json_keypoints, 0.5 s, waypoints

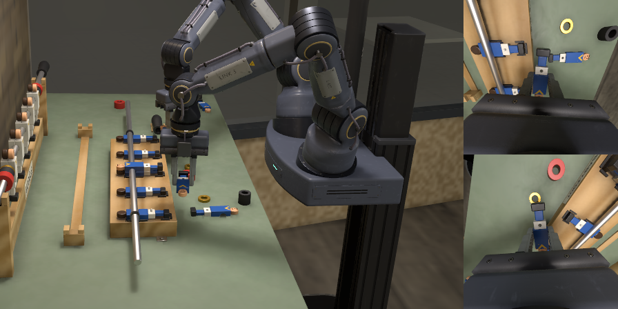R 450 -51 103, -1 0 -100, 82 57 -1, 29. L 463 289 103, 0 0 -100, -99 12 0, 29. Base. Camera 638 1759 779, -18 -91 -38, -98 17 6
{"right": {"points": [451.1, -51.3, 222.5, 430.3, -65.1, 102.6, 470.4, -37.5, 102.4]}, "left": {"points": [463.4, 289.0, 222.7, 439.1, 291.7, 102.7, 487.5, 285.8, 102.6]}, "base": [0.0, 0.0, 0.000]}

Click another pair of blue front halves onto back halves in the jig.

{"right": {"points": [511.1, -93.2, 225.7, 506.4, -102.2, 105.7, 514.4, -83.9, 105.6]}, "left": {"points": [513.8, 261.1, 224.6, 507.9, 268.6, 104.5, 520.0, 252.6, 104.6]}, "base": [0.1, 0.0, 0.000]}
